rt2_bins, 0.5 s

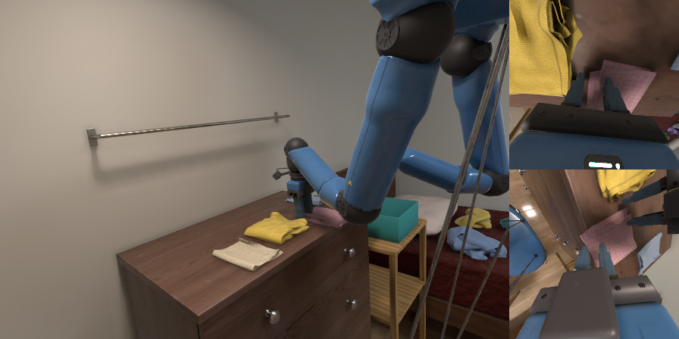R 349 -38 240, 57 10 -82, 82 -13 55, 20. L 484 -3 223, 0 -8 -100, 0 -100 8, 36. Base. Camera -78 763 558, 70 -69 -18, -71 -70 -10

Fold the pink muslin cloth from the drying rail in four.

0 128 128 128 128 128 128 200 129 128 117 128 128 128 157 128 128 128
